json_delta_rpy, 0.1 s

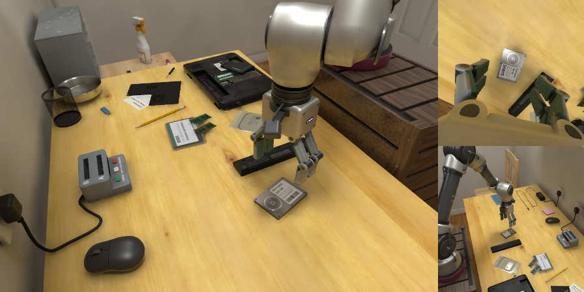R 671 200 112, 0 0 -100, 34 -94 0, 89. Camera 928 559 515, -26 -73 -64, -93 38 -5

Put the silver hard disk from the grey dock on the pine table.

{"done": true}
